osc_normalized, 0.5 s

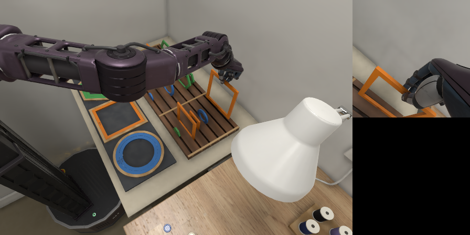R 569 -474 1056, -4 0 -100, 97 -24 -4, 2, tips 13 31 104, 20 46 106, 5 46 105, -8 35 47, -18 35 43. Base. Camera 78 -711 1567, 42 40 -82, 68 -73 -1

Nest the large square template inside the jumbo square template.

[-0.314, 0.409, 0.436, 0.012, 0.303, 0.150, 1.00, 0.000, 0.000, 0.000, 0.000, 0.000, 0.000, 0.000, 0.000, 0.000, -0.006, 0.005, -0.006, 0.000, 0.000, 0.000, 0.000, 0.000, 0.000]
